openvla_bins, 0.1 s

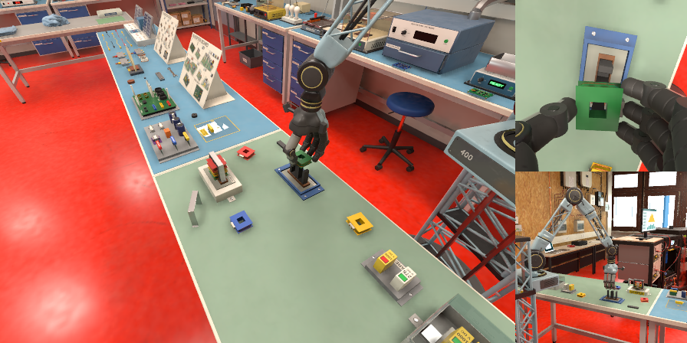R 149 -55 835, 0 73 68, 80 -41 44, 52, tips 0 -39 176, 30 31 178, 0 36 178, -30 30 178. Base. Camera 653, -3 -73 -68

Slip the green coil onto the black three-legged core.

128 128 130 128 132 131 62 128 128 128 128 128 128 128 128 128 128 128 128 128 128 128
